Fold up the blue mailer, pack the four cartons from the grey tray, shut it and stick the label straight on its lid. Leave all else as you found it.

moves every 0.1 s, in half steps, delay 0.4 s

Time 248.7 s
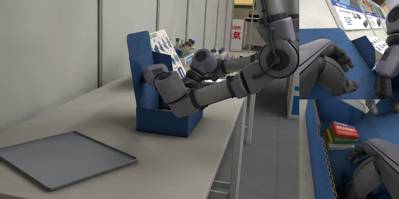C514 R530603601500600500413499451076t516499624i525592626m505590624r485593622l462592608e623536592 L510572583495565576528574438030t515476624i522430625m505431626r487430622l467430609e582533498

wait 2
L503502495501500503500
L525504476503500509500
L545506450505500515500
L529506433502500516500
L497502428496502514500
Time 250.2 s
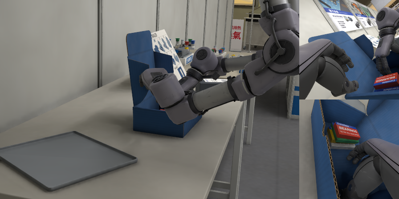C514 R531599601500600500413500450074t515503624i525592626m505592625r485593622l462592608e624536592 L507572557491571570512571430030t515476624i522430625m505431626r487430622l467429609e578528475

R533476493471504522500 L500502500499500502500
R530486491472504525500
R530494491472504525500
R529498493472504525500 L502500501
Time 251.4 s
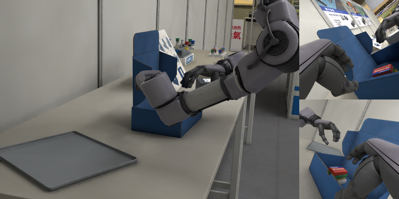C514 R545578595456576452425440474075t515502624i525592626m505592625r485593622l462592608e647528594 L505573547494573568510568427030t515476624i522430625m505431626r487430622l467429609e571524464

hold
hold
Rt500504500i500497500m500496500r500497500l501497501 L485494505495498485500t500503500i500497500m500496500r500497500l499497500
Rt500507500i499494500m500493500r501494500l501494501 L471486507491496470500t500507500i501494500m500493500r499493500l499494500
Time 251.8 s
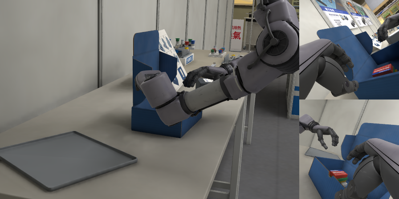C514 R546578594453572449427436477075t515502624i525592626m505592625r485593622l462592608e647528593 L505573547494573568510568427030t515476624i522430625m505431626r487430622l467429609e571524464

Rt500510500i499491500m500490500r501491500l502491501 L465482510490496465500t500510500i501491500m500490500r499490500l498492500
Rt500511500i499489500m500489500r501489500l502490500 L467484510490496465500r499493500l499493500
Rt500511500i499489500m500489500r501489500l502490500 L466484511490494465500
R500504500t500510500i499489500m500489500r501489500l502490500 L466484511490494465500
R498516496500502500500t500510500i499489500m500495500r501489500l501494500 L467484510490496465500
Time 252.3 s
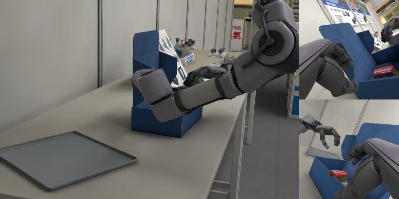C514 R546578594453572449427436477072t515503624i525591626m505590625r485591622l463590609e647528593 L504572547500575566516565426033t515477624i523429625m505429626r487429622l467428609e568524463

R495530492500506500500t500502500i499495500m500495500r500495500l501495500 L467486510489496466500
R492536490500508500500t500502500i500496500m500497500r500496500l501497500 L467486510489494466500
R493536493500506500500t500499500m500500501 L467486510490494465500
R493536493500506500500t500509499i500494499m500499500 L468486508490494465500
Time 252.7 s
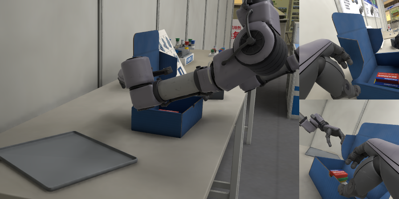C514 R546578594453572449427436477043t515517624i523577626m505575625r487577622l466576609e647528593 L496568550520578560537550422050t515486624i523421625m505421626r486421622l465420609e558525463

R494534494500506500500t500501500i500499500m500499500l500499500 L467486510490494465500
R497520493t500502500i500499500 L467486510489496466500
Ri500502500 L471486515490496467500
L487488530493496471500
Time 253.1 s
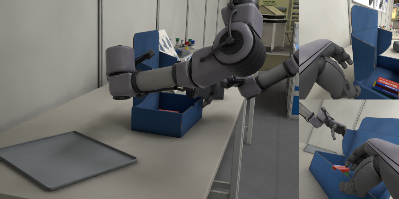C514 R545585592450572451426436480034t515521624i523570626m505571625r487570622l467571609e644529590 L489565552539574554551532420050t515486624i523421625m505421626r486421622l465420609e547526465

R502500501 L501492542492496476500
L506496530
hold
L501500498500500500500
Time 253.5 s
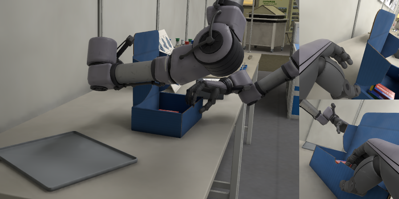C514 R544590591449572452426435482030t515524624i522568625m505570625r487570622l467570609e641530589 L483561554555566551560511420050t515486624i523421625m505421626r486421622l465420609e537527470

hold
Rt501507500i499493500m500492500r501493500l501493500
Rt504523497i499488498m500490500r501485495l502493501
Rt504523497i499487498m500489499r501485495l502493501
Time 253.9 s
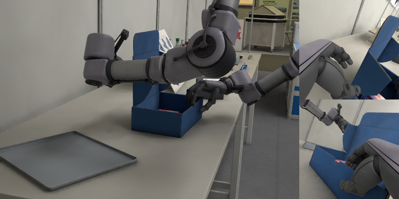C514 R544590592449572453426436482030t515524624i522569625m505570625r487570622l467570609e641529589 L484560560562561549562501421050t515486624i523421625m505421626r486421622l465420609e535530475

Rt503519496i499485495m500488497r501485494l502492500 L500500500
Rt504526491i499484494m500489497r501486492l502492499
Rt504530486r501487492
Rt504532484r501490492
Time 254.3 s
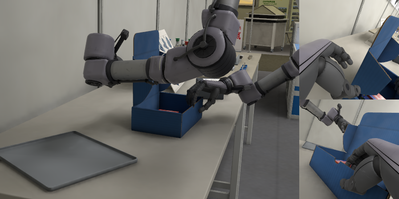C514 R544590592449572453426436482018t516531624i522565625m505564625r488563621l468565610e641530589 L484560560562561549562501421050t515486624i523421625m505421626r486421622l465420609e535530475

Rt504533481r500494495
Rt503533479m500499498r500495494
Rt503533476m500498497r501492492
hold
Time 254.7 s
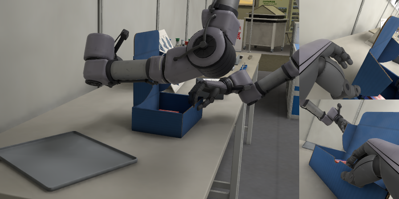C514 R544590592449572453425436482000t521543623i522563625m505551622r489544611l470557609e641529589 L484560560562561549562501421050t515486624i523421625m505421626r486421622l465420609e535530475

hold
Rt493497501m500498501r500499500
Rt492490505m500497502
Rt491489505r500500502
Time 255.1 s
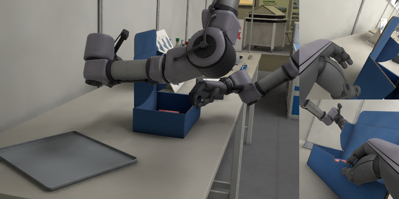C514 R544590591450572452425436482000t524550621i522565625m505552622r489541608l470556609e641530589 L484560560562561549562501421050t515486624i523421625m505421626r486421622l465420609e535530475

R503502502500498500500t492493503m500499500r500500501 L503500499
R507506507500494500500m500501499 L510500499500496500500
R510508511500490500500t493500501r500500499 L516500501500494500500
R510510511501490498500 L516500501500494500500
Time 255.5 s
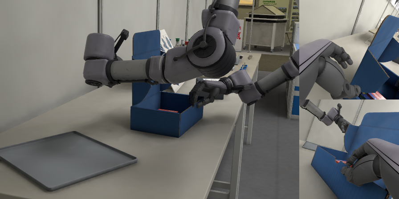C514 R544590592449572452426436482000t525547621i522562625m505550622r490538606l470556609e641530589 L484560560562561549562501421050t515486624i523421625m505421626r486421622l465420609e535530475

R510510511503488499500 L514500500500494500500
R508510513503488499500 L517500499500494500500
R508512510501492498500 L516502501501494498500
R507518504500496500500 L516500501501494498500
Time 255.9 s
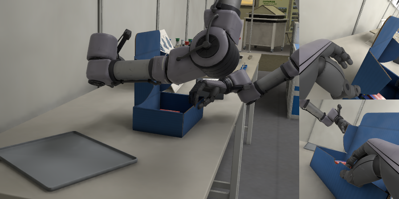C514 R544590592450571451426435481000t524543623i522560624m505549622r490538607l470556609e641530591 L485560560561561551563501422050t515486624i523421625m505421626r486421622l465420609e538529474

R506522502 L512500500500496500500
R504526501 L507500500
R502522501
R503518499
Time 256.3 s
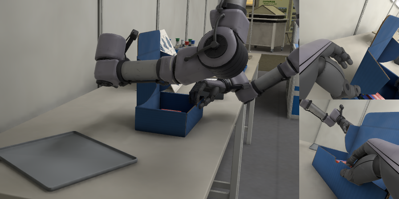C514 R546591595455572447428436475000t524546623i522562625m505550622r490538606l470556609e640531596 L489560560558561554567501426050t515486624i523421625m505421626r486421622l465420609e542529471

L500500500
hold
hold
R504516498 L506500530500504500500
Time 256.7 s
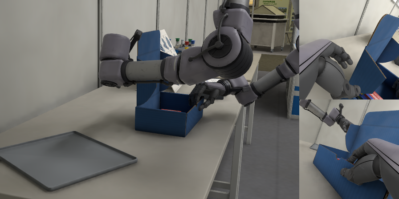C514 R546593595454571446429435475000t524547623i522563625m505550622r490538606l470556609e639532597 L490560560557561555568501427050t515486624i523421625m505421626r486421622l465420609e543529470

R504518498 L517500559502510501500
L536504555503508507500
L553512528505502515500
L560520503508500524500
L555526488511500531500
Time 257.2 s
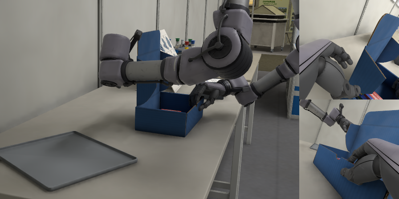C514 R546593595454571446429435475000t524547622i522563625m505550622r490538606l470556609e638532597 L491560562558561554567501426050t515486624i523421625m505421626r486421622l465420609e544530473

L551532481511498534500
L544534481512498532500
L527524489507500519500
L512512496i500505500
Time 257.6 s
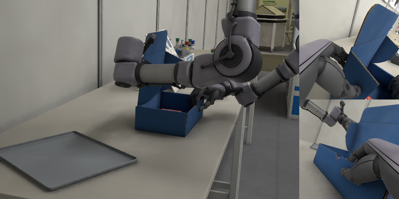C514 R546593595454571446429435475000t525548622i522563625m505550622r490538606l470556609e638532597 L499562570555564554565509424051t515486624i523421625m505421626r486421622l465420609e553533478

hold
Li499507500
L507506497499502502500t500497500i500503500r500501500l500501500
L510512495499502504500t501492499i500504500m500502499r500503500l501504500
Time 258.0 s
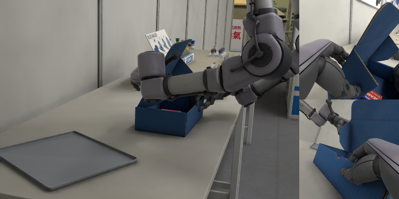C514 R546593595454571446429435475000t525547622i522563625m505550622r490538606l470556609e638532597 L508568567538570560561530427053t515486624i524417625m505420626r486421622l465420609e567531476

L516518494502500508500t501492499m500503499
L519520493502500508500
L519522493502502508500t500498500i499508500
L513518494r500501500
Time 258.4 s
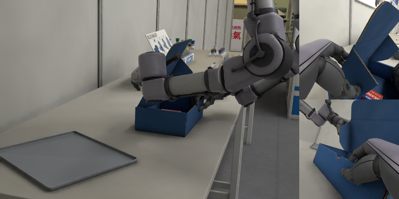C514 R546593595454571446429435475000t525547623i522563625m505550622r490538606l470556609e638532597 L508568567536571561560533427053t515485624i524416625m505419626r486421622l465420609e568531476

Lt500499500i499508500
L511514498
hold
Lm500502500
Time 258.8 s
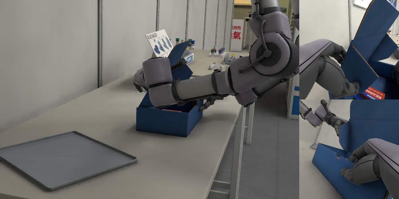C514 R546593595455571446429435475000t525546623i522563624m505550622r490538606l470556609e638532597 L509570566530571564558540428049t516479624i524412625m505417625r487423622l466424609e571530476

L504506498499500502500t500501500i500502500m500501500
L514520490504498512500t500502500i500501500
L525534483507498522500t500503500
L520528487503498517500t500503500
